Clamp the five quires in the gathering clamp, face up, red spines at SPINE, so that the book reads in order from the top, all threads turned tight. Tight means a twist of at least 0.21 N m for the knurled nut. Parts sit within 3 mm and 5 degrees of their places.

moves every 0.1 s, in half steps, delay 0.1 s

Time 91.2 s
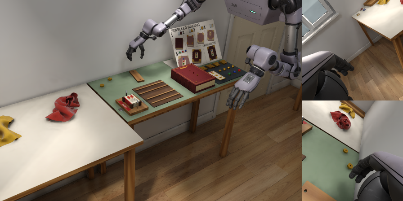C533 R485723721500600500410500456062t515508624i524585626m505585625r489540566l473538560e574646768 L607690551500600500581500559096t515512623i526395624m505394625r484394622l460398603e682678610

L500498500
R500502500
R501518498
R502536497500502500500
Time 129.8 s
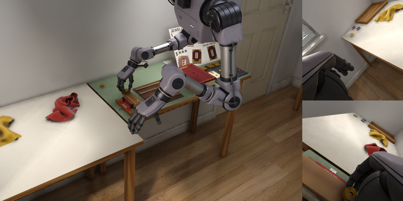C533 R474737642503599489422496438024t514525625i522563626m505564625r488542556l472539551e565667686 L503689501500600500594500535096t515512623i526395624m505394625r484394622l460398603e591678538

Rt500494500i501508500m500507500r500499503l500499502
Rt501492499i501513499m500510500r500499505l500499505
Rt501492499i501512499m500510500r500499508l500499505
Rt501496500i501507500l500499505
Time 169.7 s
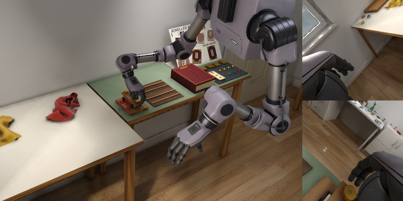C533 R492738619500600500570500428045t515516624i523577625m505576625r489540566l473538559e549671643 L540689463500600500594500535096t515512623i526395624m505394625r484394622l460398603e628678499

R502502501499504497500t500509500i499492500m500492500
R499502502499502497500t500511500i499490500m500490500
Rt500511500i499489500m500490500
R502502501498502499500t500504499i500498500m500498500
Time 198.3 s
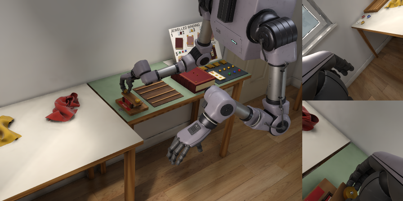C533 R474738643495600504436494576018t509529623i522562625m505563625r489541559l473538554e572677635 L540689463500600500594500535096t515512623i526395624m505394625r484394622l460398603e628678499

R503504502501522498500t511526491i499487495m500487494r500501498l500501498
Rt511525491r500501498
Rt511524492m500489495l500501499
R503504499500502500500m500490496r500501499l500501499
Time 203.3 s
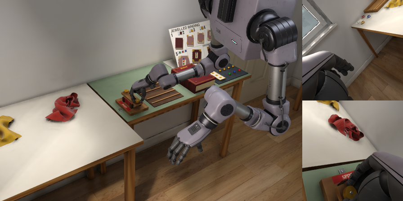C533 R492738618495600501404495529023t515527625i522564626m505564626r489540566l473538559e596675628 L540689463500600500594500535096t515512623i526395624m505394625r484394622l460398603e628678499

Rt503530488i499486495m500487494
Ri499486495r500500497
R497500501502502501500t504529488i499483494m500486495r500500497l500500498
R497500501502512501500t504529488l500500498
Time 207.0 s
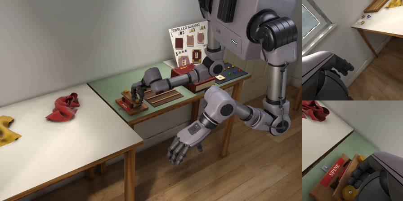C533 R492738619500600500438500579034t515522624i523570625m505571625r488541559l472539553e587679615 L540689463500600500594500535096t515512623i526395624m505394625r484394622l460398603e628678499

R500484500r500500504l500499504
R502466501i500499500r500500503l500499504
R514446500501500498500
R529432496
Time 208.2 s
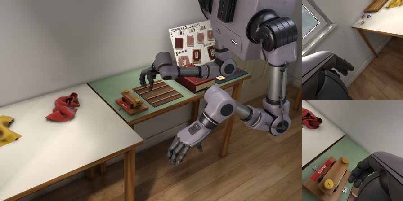C533 R504715617500600500438500579037t515521624i523573625m505573625r489540566l473538559e600676608 L540689463500600500594500535096t515512623i526395624m505394625r484394622l460398603e628678499

hold
hold
hold
hold
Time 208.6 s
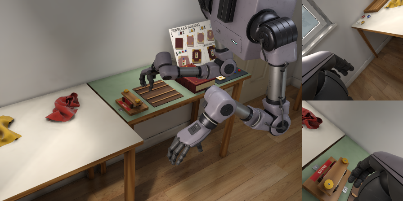C533 R504715617500600500438500579037t515521624i523573625m505573625r489540566l473538559e600676608 L540689463500600500594500535096t515512623i526395624m505394625r484394622l460398603e628678499

hold
hold
hold
hold
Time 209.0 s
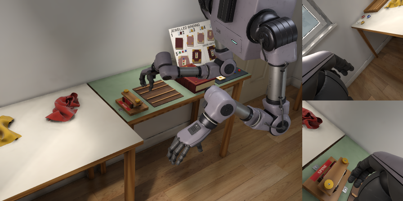C533 R504715617500600500438500579037t515521624i523573625m505573625r489540566l473538559e600676608 L540689463500600500594500535096t515512623i526395624m505394625r484394622l460398603e628678499

done
